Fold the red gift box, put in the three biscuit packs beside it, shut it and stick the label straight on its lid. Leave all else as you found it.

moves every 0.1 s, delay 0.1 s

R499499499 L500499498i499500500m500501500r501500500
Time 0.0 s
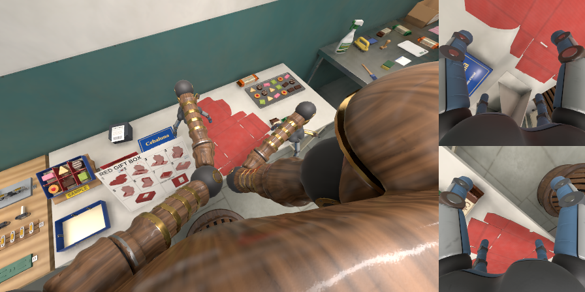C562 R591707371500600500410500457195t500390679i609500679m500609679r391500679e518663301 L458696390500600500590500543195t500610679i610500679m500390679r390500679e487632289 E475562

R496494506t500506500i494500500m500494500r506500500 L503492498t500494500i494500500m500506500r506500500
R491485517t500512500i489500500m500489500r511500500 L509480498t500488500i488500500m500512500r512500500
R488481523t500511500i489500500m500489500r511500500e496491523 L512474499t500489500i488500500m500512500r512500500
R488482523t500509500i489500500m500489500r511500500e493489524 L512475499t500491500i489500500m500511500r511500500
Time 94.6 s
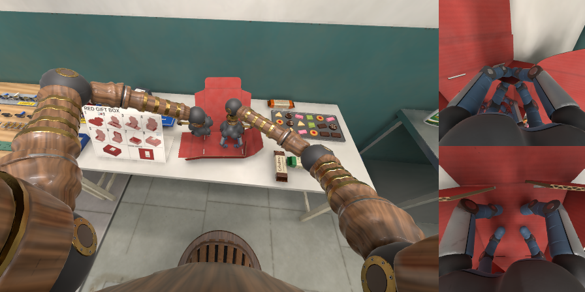C555 R514701402500600501428501431059t500460677i539499676m502538676r462501676e587626327 L473688413501586550431464563003t500510678i510500677m498487678r488498677e389571350 E505555

L501521488512500500500e498532494
R501509498 L501519492509501500500
R501503498 L500516496506501500500
R501494498 L499513499503500500500m507519488
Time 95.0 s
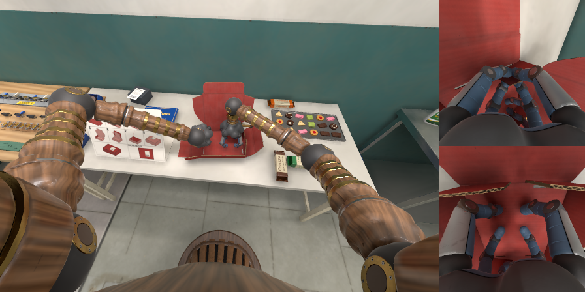C555 R514700402500600501428501431059t500460677i539499676m502539676r462501677e587626328 L473693408502575566431453555003t500509677i510499677m498487678r488498677e386583346 E505555

R501480498
R500464498i502501501m500503501r497500501 L500503500500500501500
R500454498
R501459498 Lm508518488r516504490
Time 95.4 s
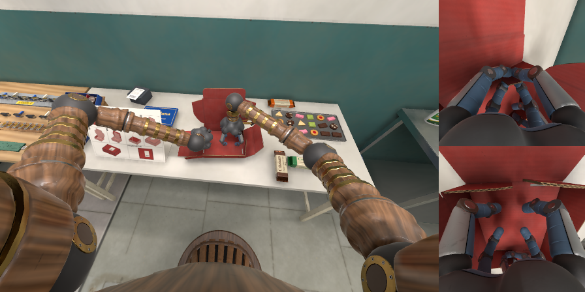C555 R514691401500600500427500431068t500456679i544500679m500543678r457500679e589624327 L473695406502573569431452553003t500510677i510499677m498487678r488498677e386586344 E505555

R501478499
hold
hold
Lt499486492m509518489r516505491
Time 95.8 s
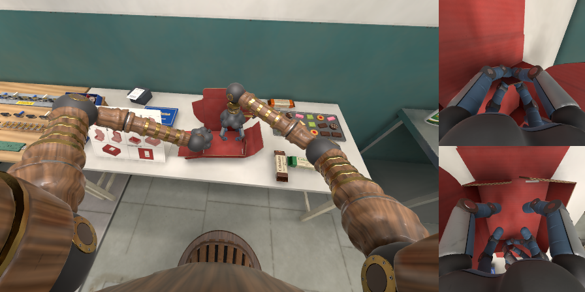C555 R514681401500600500427500431069t500456679i544500679m500545679r456500679e590620329 L473695407502573569431451553003t500510678i510500677m498487678r488498677e386586344 E505555

hold
hold
R501499499
R502499499 Lt499486492m510519488
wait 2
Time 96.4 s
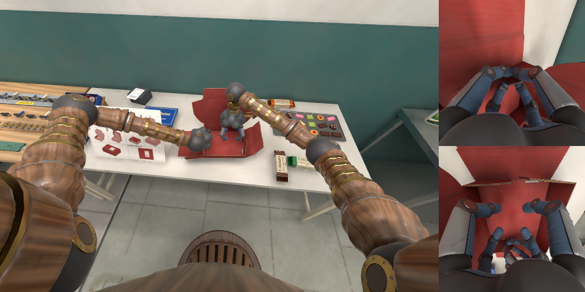C555 R514681401500600500427500431069t500456679i544500679m500545679r456500679e590620329 L473695406502573569431451553003t500510678i510500677m498487678r488498677e386586344 E505555

hold
Rt500506501i506500501m500496501r504500501 Lt499486491m511519488r515505491
Ri509500502
Rt500507500i509500502r509500497
Rt500505499i509500501m500496500r509500497 Lt499486491
Ri509500501m500496500r509500497 Lt499486492
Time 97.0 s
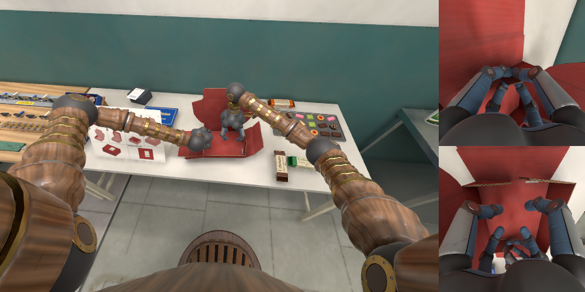C555 R514681401500600500427500431060t500462679i552500681m500541680r460500679e590620329 L473695406502573569431451553003t500510678i510500677m498487678r488498677e386586344 E505555

Rt500502500i509500501m500496501r508500497 Lt499486491
Ri509500501m500496501r508500497 Lt499486491m512518488
Ri509500500m500496500r508500496 Lt499486491r514506492
Ri509500500m500496500r508500496 Lt498486491
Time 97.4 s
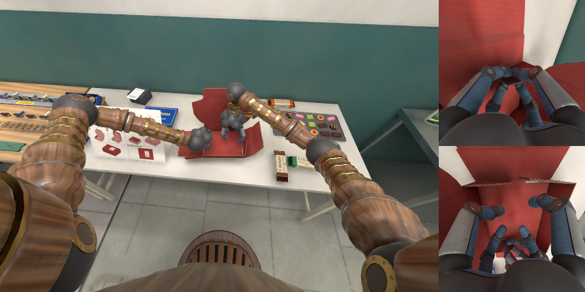C555 R514681401500600500427500431052t500465679i562500682m500537681r471500675e590620329 L473695406502573569431451553003t500510678i510500677m498487678r488498677e386586344 E505555

Ri509500500m500496500r508500496 Lt498486491
Ri509500500m500496500r508500496 Lt498486491
Ri508500500m500496501r508500496 Lt498486491
R500497498i511500498m500494500r512500492 Lt498485491
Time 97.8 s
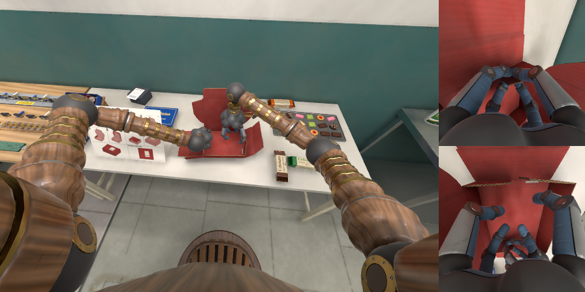C555 R514681401500600500427500431048t500465679i572500682m500533681r480500671e590620329 L473695406502573569431451553003t500510678i510500677m498487678r488499677e386586344 E505555

R501484498i510500498m500494500r512500492e502491505 Lt498485491
R505471498500502501500i510500498m500494500r511500492 Lt498485491
R518466495499510505500i509500498m500494500r511500491 Lt498485491
R532469490498519509500m500493500r510500491e533500486 Lt498485491
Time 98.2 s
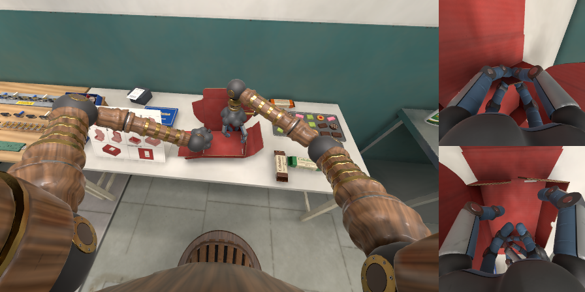C555 R515674401500600500427500432042t500465679i584500680m500527681r493500662e592618330 L473695406502573569431451553003t500510678i510500677m498487678r488499677e386586344 E505555

R542478487497523511500m500492498r510500490e543502478 Lt498485491
R546487485496524511500m500492498r509500490e539512470 Lt498485491
R545493485496525512500r509500490e531522464 Lt498485491
R544495486496525512500r508500490 Lt498485491r514506492
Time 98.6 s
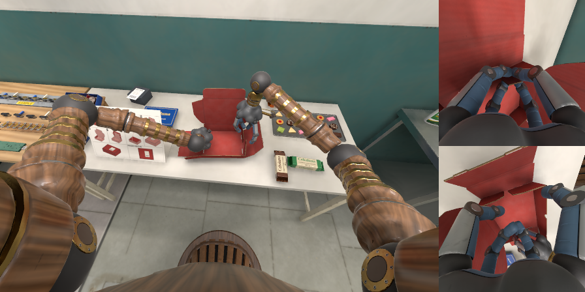C555 R531664396484599499410486459033t500465679i590500679m500518680r505500651e608621320 L473695406502573569431451553003t500510678i510500677m498487678r488499677e385586344 E505555

R545498486496525511500r508500489 Lt498485491
R546501486497524511500r507500489 Lt498485491
R545509488497520509500r507500489 Lt498485491r514507492
R542518490497515506500r506500489 Lt498485491
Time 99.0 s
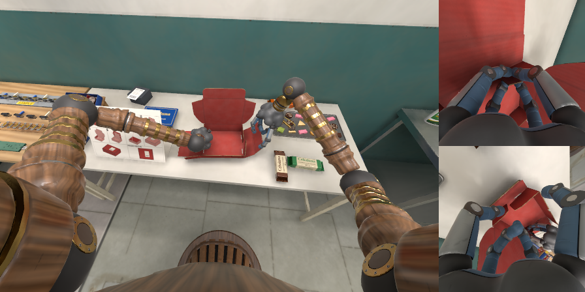C555 R550663390467594504406467496030t500465679i590500679m500515679r515500638e618633301 L473695407502573569431451553003t500510678i510500677m498487678r488499677e386586344 E505555

R534526493499511503500r506500489e505517471 Lt498485491
R524531495501509501500r505500489e500517474 Lt498485491
R507534494502506502500r505500489e491520475 Lt498485491
R491533493504504504500r504500489e483524475 Lt498485491
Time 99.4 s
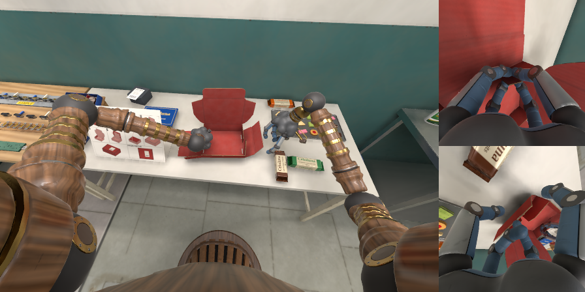C555 R565673388462592510409461515030t500465679i590500679m500515679r522500625e620642286 L472695407502573569431451553003t500510678i510500677m498488678r488499677e385586344 E505555

R478522493506504508500r503500492e479525476 Lt498485491
R471509495507504511500 Lt498485491
R468504495508505513500m502501500 Lt498485491
R469503495509506515500m502502500 Lt498485491
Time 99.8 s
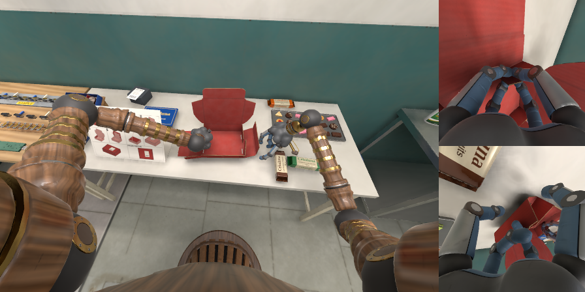C555 R557683386452585520416449517029t500465679i590500679m499514679r526500614e611653274 L472695407502573569431451553003t500510678i510500677m498488678r488499677e385586345 E505555

R471500495510507515500m502502500 Lt498485491
R474499495510507513500 Lt498485491
R477498497508507510500m501503501e450520476 Lt498485491
R479498501507506506500m501503502 Lt498485491
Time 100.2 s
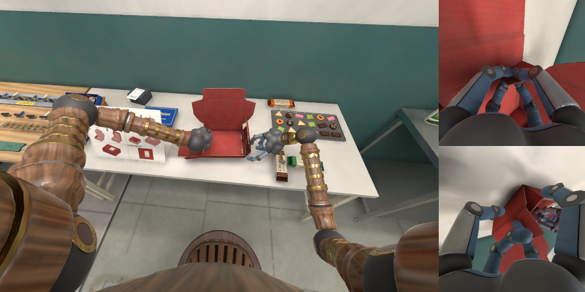C555 R544683385438569536431430516029t500465679i590500679m500514678r526500614e592666259 L472695407502573569431451553003t500510678i510500677m498488678r488499677e385586345 E505555

R484499508505505502500m500503503 Lt498484491
R489500514503504500500m498502502 Lt498484491r513508493
R489501513501501500500i499500500m497502502 Lt498484491
R488501510499499499500i498500500m497504503 Lt498485490
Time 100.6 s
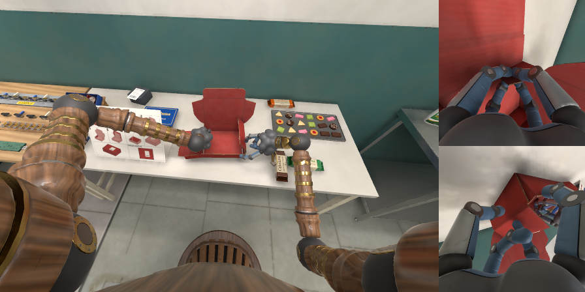C555 R538682388437563546436425516028t500465679i591500679m500513678r526500614e581669256 L473695407502572569431451553003t500510678i510500677m498487678r488499677e386587345 E505555

R486502507495498496500i497500500m499507504 Lt498484490
R485504504492497492500i496501501m502510505 L500503500t498484490
R485506503488497485500i496502501m506514506 Lt498484490
R486508503484498480500i495503502m510513506 Lt498484490
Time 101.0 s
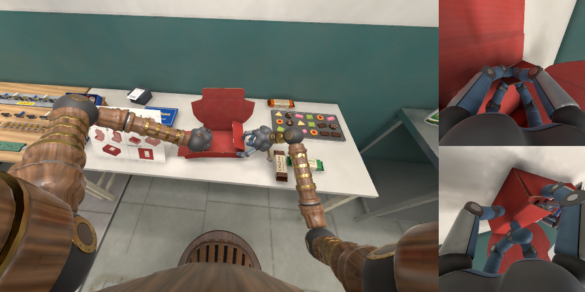C555 R533683391440569540431430518027t500465679i590499679m496512678r526500614e590665265 L472695407502572569431451553003t500510678i510500677m498487678r488499678e386587345 E505555

R488510503483499477500 Lt498484490
R490511503483501474500 Lt498484490m512517489
R492511502483503473500 Lt498484490
R493512501485505472500i504497498 Lt498484490
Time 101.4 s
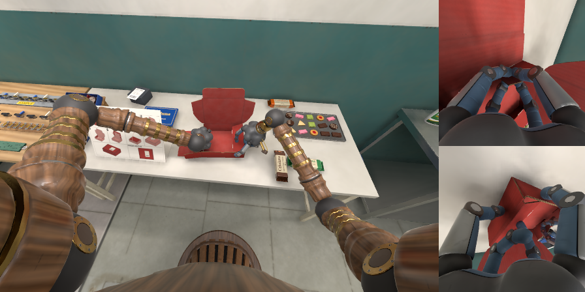C555 R529688392466592519413462531040t500465679i587501680m504525684r526500614e600652290 L473695407502572569431451553003t500510678i510500677m498487678r488499678e386587345 E505555

R494514501487506471500i506496497m500497499 Lt498484490
R495515501489507472500i506497497m499495498e471465554 Lt498484490
R497515501492507475500i501500500m499494498e470469545 Lt498484490
R499511501495505483500m499495498e475481528 Lt497484490
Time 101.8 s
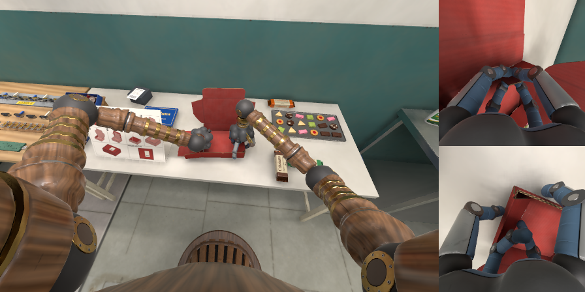C555 R527694391509600500410508542038t500465679i592498678m506523683r526500614e591637315 L473695407502572569431451553003t500510678i510500677m498487678r488499678e386586344 E505555

R501506499498502493500i498502501 Lt497484490
R502503499t500502498i496503501 Lt497484490
R503502499t500503498i493505502 Lt497484490
R503502499500500500500t500504498i491505503 Lt497484490
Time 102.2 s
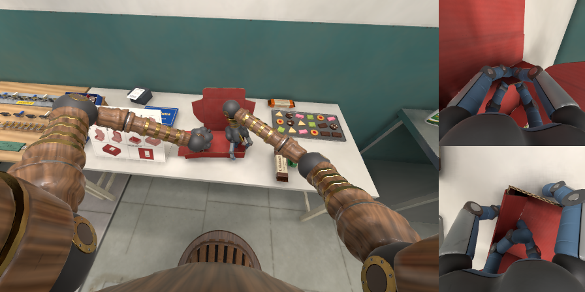C555 R528697392524597495414524545038t500464679i592499678m507522682r526500614e585632322 L473695407502572569431451553003t500510678i510500677m498487678r488499678e386586344 E505555

Rt500508499i491505502 Lt497484490
Rt500509501i491504502 Lt497484490
Rt500508501i491502501 Lt497484489
R501502500i491499502 Lt497484489
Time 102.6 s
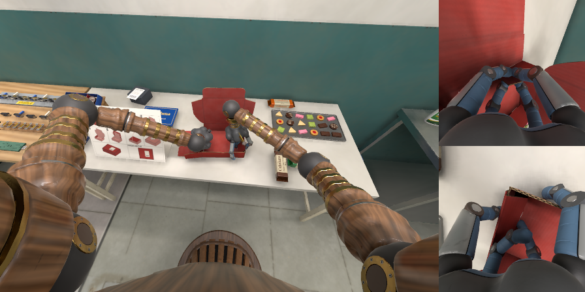C555 R528697392524597495414524544037t500467680i589503679m506523683r526500614e585632322 L473695407502572569431451553003t500510678i510500677m498487678r488499678e386586345 E505555

Rt500506499i493496501m499494497 Lt497484490
Ri494494501 Lt497484490r513508492
Ri496494501m498494498 Lt497484490
Lt497483490
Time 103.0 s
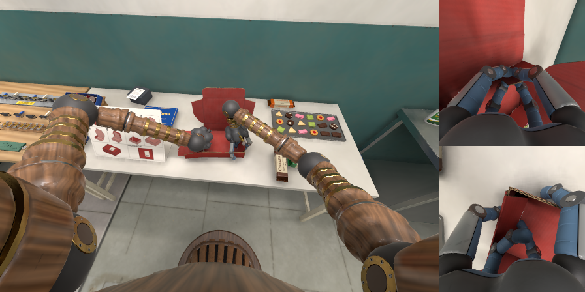C555 R528697392525597495414524545036t500467682i588499679m506523682r526500614e585632322 L473695407502572569431451553003t500510678i510500677m498488678r488499678e386586345 E505555

Lt497483490
Lt497484490
Lt497484490
Lt497484490
Lt497484489
Lt498486491i485500491m509515491r511507494
Lt499494497i494500497m504506497r505503498
Lt500500501i501500500m500499500r499500500
Lt500501500i501500500
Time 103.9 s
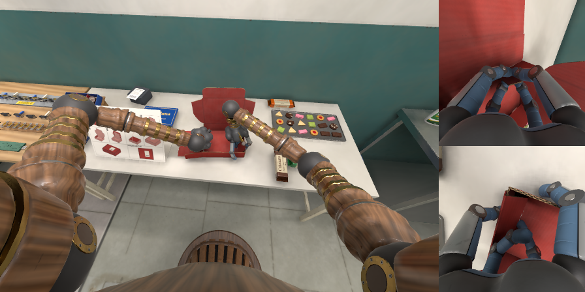C555 R528697392525597495414525545036t500467682i588495679m506523683r526500614e585632322 L473695407502573569431451553003t500510678i510500677m498487678r487499678e386586345 E505555

Ri503506499 Lt500501499i502500499m501498499r499500499
Ri505510498 Lt500502499i502500499m501498499r499500499
Ri506510498 Lt500504500i504500500m501495500r496500500
Ri505510498 Lt500512500i510500501m502488501r488501501
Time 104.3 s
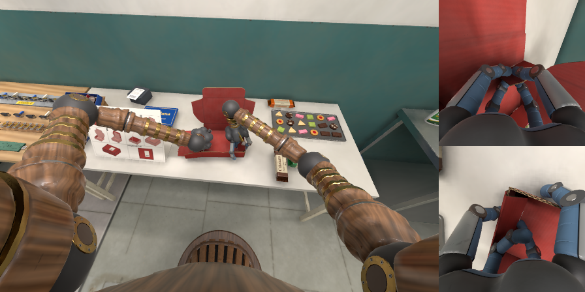C555 R528697392525597495414524545036t500468682i590499679m506523683r526500614e585632322 L473696407502573568431452554009t500513678i513500677m497485678r485499678e386586344 E505555

Ri501505500 Lt500513500i511500501
Ri497498501 Lt500509500i509500501m502493501r493501501
Lt500503501
hold
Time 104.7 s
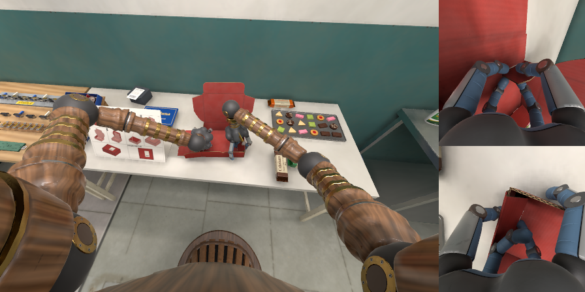C555 R528697392525597495414524545036t500468682i594507678m506523683r526500614e585632322 L473696407502573568431452554032t500526678i523500678m499474679r474500679e386586344 E505555

Lt500499500
hold
hold
L500499500495500500500
L500499500489499500500
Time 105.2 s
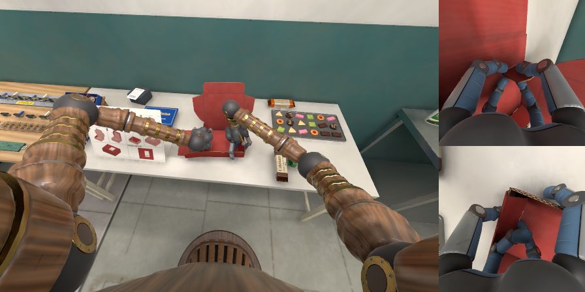C555 R528697392525597495414524545036t500468682i592504678m506523683r526500614e585632322 L473696407502573568431451554032t500525679i525500679m500474679r474500679e386586344 E505555

L500498501483499501500e504483506
L501497501478499501500e502491503
L501496502475499500500e501502500
L501498501475499500500e505511500
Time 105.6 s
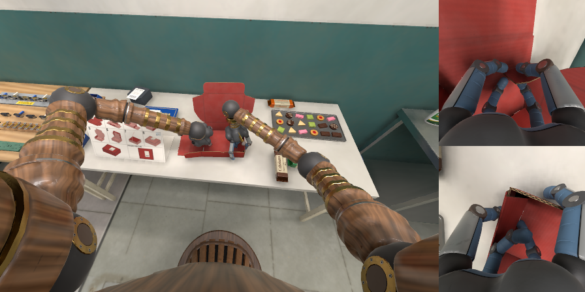C555 R528697392525597495414524545036t500468682i592504678m506523683r526500614e585632322 L472696407500587549431465563032t500525679i525500679m500474679r474500679e387581346 E505555

L500501501475499500500e513511504
L501504501476500500500
R505500499500500503500 L502507501483500500500
R510498498500500504500 L502510499
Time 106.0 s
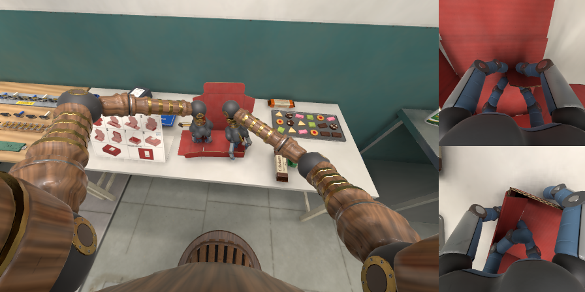C555 R528697392525597495414524545036t500468682i592504678m506523683r526500614e585632322 L472698407500599514430490571032t500525679i525500679m500474679r474500679e391584347 E505555

R512497498500500504500 L501513498498500501500
R512498498t500503499i498496501m498492497 L499517498
R513500500t500501501m498489496r499498500 L498518499i503498502
R513502501t500503500m498487495r498497500 L498518499
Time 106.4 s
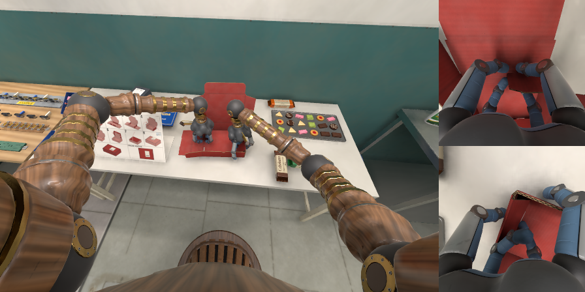C555 R531696392521598495413521545038t500473680i591503679m507530685r526501613e588633320 L473700407500600506430496571030t500525679i523502677m499476677r474500679e394587349 E505555

R511502501i500499500r498496501 Li505498502m502496502
R510502501r497496505 Lt500498499i500498500m502501500r505500498
Rr496496509 Lt500495498i495499498m502506498r509500496
Lt500492496i490499496m501511496r513500494
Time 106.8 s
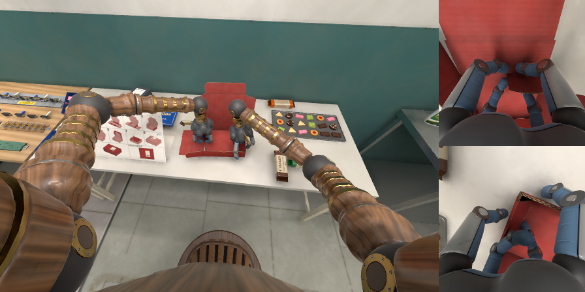C555 R533696393521598496413521544039t500475680i590500679m509534686r527499609e590633321 L474700408501600506430496571030t500524678i524501676m499475676r474500678e395587350 E505555

Lt500491496i488501495m501512495r514501493
hold
Li495500498m501508498r505500498
Lt500501502i499499500m501505500r501500500
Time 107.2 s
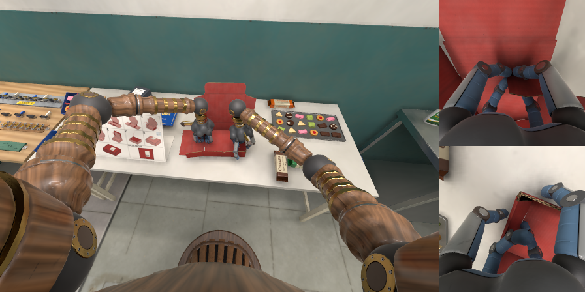C555 R533695393522598496413521545039t500475680i590500679m509534686r526499610e590633321 L474701407500600506430496571013t500515673i514501672m499482672r487500672e395588350 E505555

R508504499 Lt500502502i501499501m501503501r500501500
R510506499 Lt500504503i503499502m501501502r498501501
R511508499 Lt500505503i505500502m501499502r496501502
R509512499r499502506 Lt500506503i506500503m501497503r495501502
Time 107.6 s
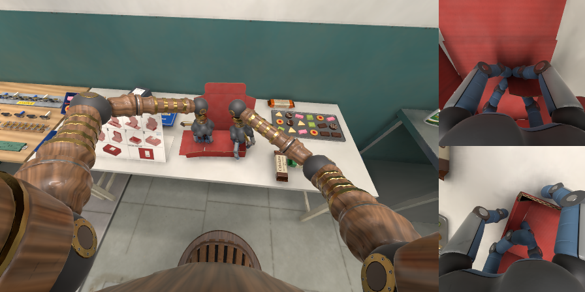C555 R533696393522598496413521544039t500475680i590500679m509534686r526499609e590633320 L474701407501600506430496571013t500515673i514500672m499482672r486499673e396588350 E505555

R507515499r498503509 Lt500507504i507500504m501496504r494501503
R507519498r497504512 Li507500504
R506522498r496503512 Lt500506504i506499504m501497504r496501503
R505523497r496502512 Li506499503m501497503
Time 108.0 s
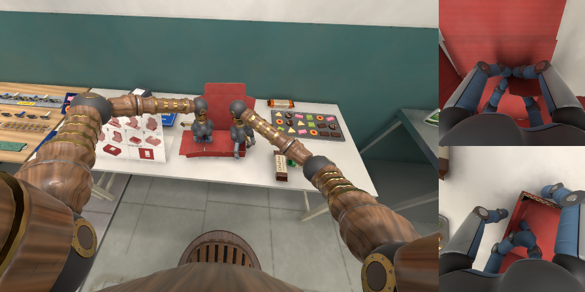C555 R533696394521598497413520545032t500475680i590500679m508527684r529501606e590634321 L474701408500600506430496571013t500515673i514501672m499483672r485500673e395588350 E505555

Rr496500512 Lr496500502
Lt500506504m501496504
Rm499495498r496496510 Lt500507504i507499504m501495504r495500503
Rm499495498r496496511
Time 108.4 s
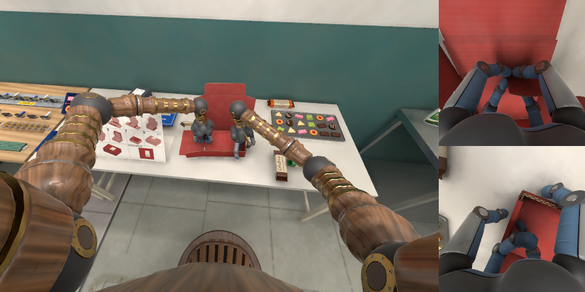C555 R534697395521598498413520546025t500476680i590500679m506520682r530501603e590634321 L474701408501600506430496571013t500515673i515500672m499483673r485499673e396588351 E505555

R505520496i500501500m499494497r497496512
Ri499502500m499494497r497496512 Li506500504
Ri499503500m499494497
R506518495i498504500m499494497
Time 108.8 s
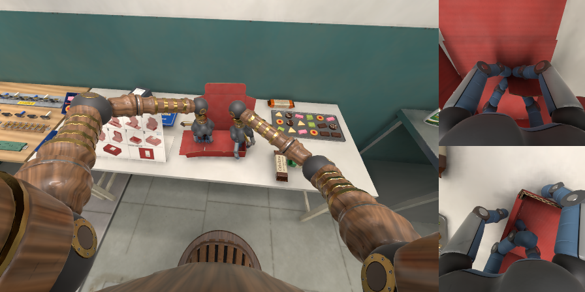C555 R533697395522598498413521545022t500476680i590499679m506517680r531499604e590633321 L474701408501600506430496571013t500515673i515500673m499483673r485499674e396588350 E505555

R506514498
R506509500
R506504500
R506501500498503502500i500499500r496502507
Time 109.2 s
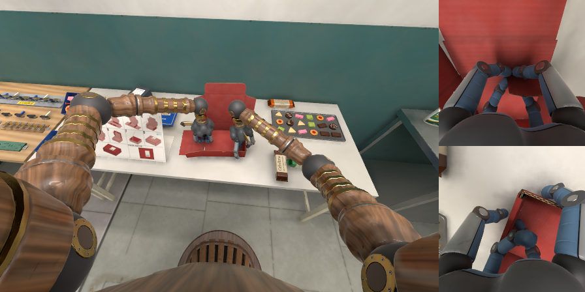C555 R533697395522597497413521544021t500476680i590501679m506516680r531499605e589633321 L474701408501600506430496571013t500515673i515500673m499483673r485499674e395588350 E505555

R506500500m499494497r495503506
Ri499497501m499493496r495504504
Ri498497501r495503505
R503502501m499493496r496501508
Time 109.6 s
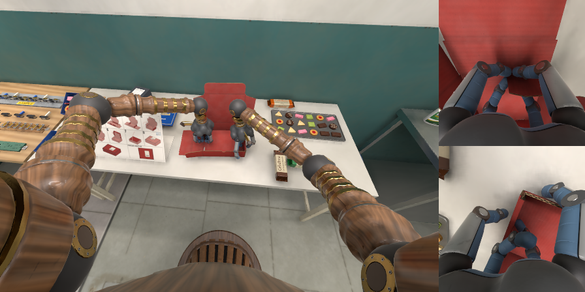C555 R533696394522598496414521546020t500476680i591499679m506516679r529502605e589633321 L473701407500600506430496571013t500515673i515500673m499483673r485499674e395588350 E505555

Ri497500501m499493496r497498511
hold
Rt500510499i500504499m494489495r497497511
Rt500512498i501506499m490489495r496495512
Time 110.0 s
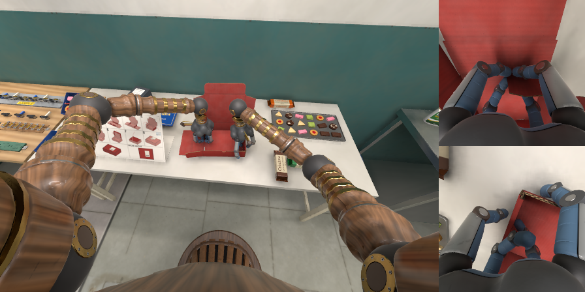C555 R533696394521598496413521546018t500476680i589497680m506514678r528501608e589633321 L474701407501600506430496571013t500515673i515500673m499483673r485499674e395588350 E505555

Rt500513497i502508498r496495512
Rt500515494i502507499
Rt500516493i501503499r496496511
Rt500517493i499498501r496497510
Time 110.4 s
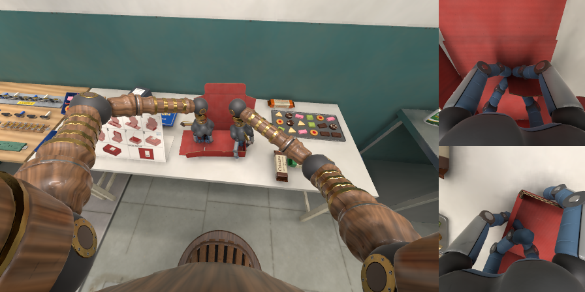C555 R533696394522597495413522545006t500486680i591505678m502511678r528499611e589633321 L474701407501600506430496571013t500515673i515500673m499483673r485499674e395588350 E505555

Rt500518491i497493502r495497509
hold
Ri498497501r497501503
Ri499499500r495501506
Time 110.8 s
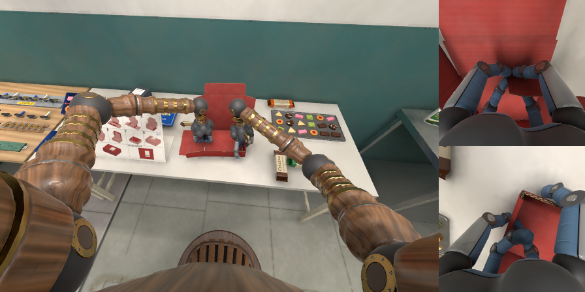C555 R533696394522597495414522545005t500488680i590499679m502513678r528499610e589633321 L474701408501600506430496571013t500515673i515500673m499483673r485499674e395588350 E505555

Ri499500499m493489494r495502507
Ri499501499r496501509
Rt500515492r496501512
Rt500514492i501501500r496500512
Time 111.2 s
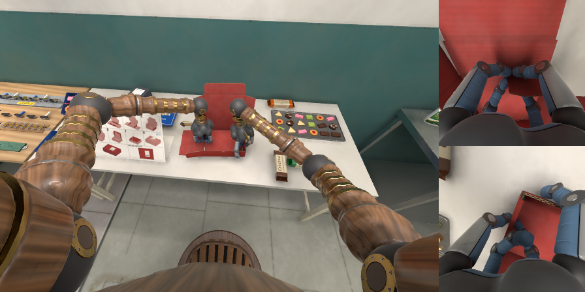C555 R533696394521598495414521546005t500489680i588499679m503514679r527501609e589633321 L473701408500600506430496571013t500515673i515500673m499483673r485500674e395588350 E505555

R503509501
R503513501 Li507500504
R503517501r498499505
R504521501r497499509
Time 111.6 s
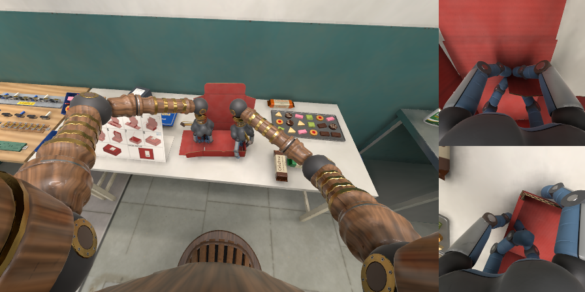C555 R534696395521598496414521546005t500489680i590500679m503514679r527500609e589633321 L474701408501600506430496571013t500515673i515501673m499483673r484500674e395588350 E505555

R504522501r496498512
R503522499i500501501r496498512
R504522499i498501502r496499512
Ri497502502
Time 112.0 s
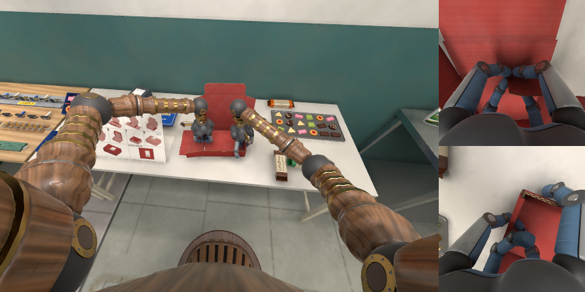C555 R534697396521598496413521546004t500489680i592499679m505512677r528499605e589633322 L474701408501600507430496571013t500515673i515501673m499483673r484500674e395588351 E505555

hold
hold
hold
hold
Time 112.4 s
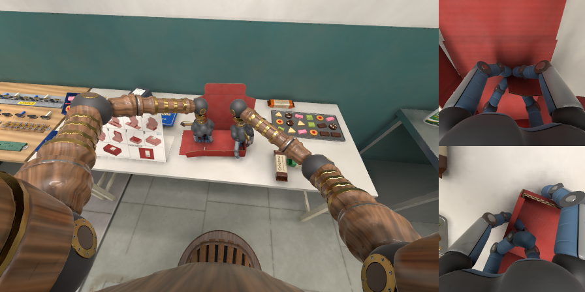C555 R534697396521598496413521546003t500489680i590500680m505512677r529499604e589633322 L474701408501600506430496571013t500515673i515501673m499483673r484500674e395588351 E505555

R504522498
R504524498
hold
R504524498
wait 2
L499505504t500502502i499499500m501503500r503500499
L502497507t500494497i489499493m501513493r513500492
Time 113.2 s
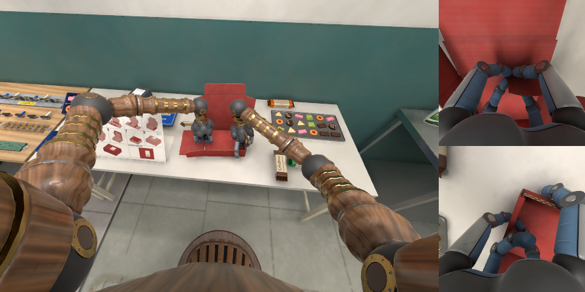C555 R534697396521598496413520546003t500489680i591500680m506511677r529499603e589633322 L474701409501600506430496571014t500516673i515500673m499483673r484499674e396588351 E505555

R504524497 L502493506t500486492i478500486m501523486r523501484e501493502
L502490502501500500500m500520487r520501486e499491502
L501491501t500489493m500519488r519501487
Li481499488
